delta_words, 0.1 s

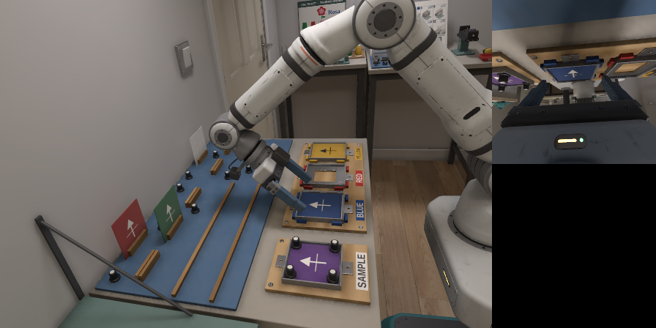R 73 451 653, 69 69 -19, 26 0 96, 107. Base. Camera 506, -7 48 87, 99 13 0

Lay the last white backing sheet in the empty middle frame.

R left 17 up 23 away 21 tipaway 1 tipleft 6 B500500500
